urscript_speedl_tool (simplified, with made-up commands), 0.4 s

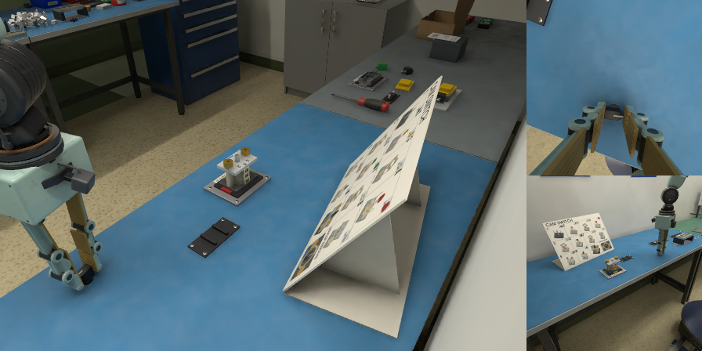R -321 519 439, 0 100 0, -38 0 -93, 31. Base. Camera 553, 0 59 81, 100 1 0

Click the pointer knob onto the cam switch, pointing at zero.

speedl(in_tool([0.002, -0.004, -0.038, 0.00, 0.00, -0.01]), a=5)
rq_move(218)
set_base([0.000, 0.000, 0.000])
